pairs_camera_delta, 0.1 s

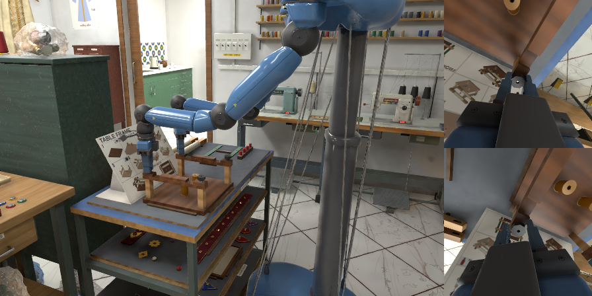R -195 10 1605, 0 95 30, 24 29 -93, 38. L -298 82 1376, 0 95 31, -9 31 -95, 28. Base. Camera 1436, 0 -95 -30

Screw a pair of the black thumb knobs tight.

R: position x=+0 y=+0 z=+0 rotation rx=+0.1 ry=-0.2 rz=-0.1 grip=+1 | L: position x=+0 y=+0 z=+0 rotation rx=-0.1 ry=-0.1 rz=+0.0 grip=+10 | base forward=+0 left=+0 turn_left=+0.0
